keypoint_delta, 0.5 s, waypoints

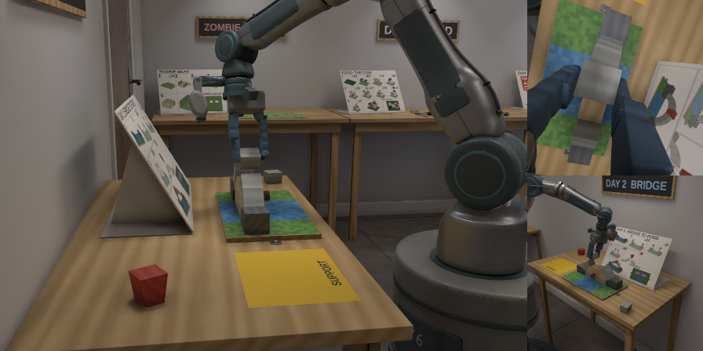R -52 234 1178, 4 96 -29, -99 -1 -15, 44. Camera 385, 0 23 97, 100 -1 0

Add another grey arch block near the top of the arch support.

R498533504491499498511499501
